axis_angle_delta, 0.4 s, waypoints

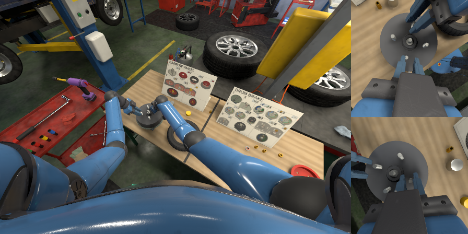R 635 173 127, 34 34 -88, 72 -69 1, 22. L 597 277 150, 15 -45 -88, -96 -30 -2, 23. Base. Camera 103 3 892, 53 2 -85, 3 -100 0

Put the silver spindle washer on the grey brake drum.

right position: -1.9 -2.6 2.6; rotation: 0.49 0.53 -0.69 1.2; gripper: 2.3
left position: -6.6 -0.9 2.5; rotation: 0.96 -0.07 0.27 6.8
base: 0.0 0.0 0.0
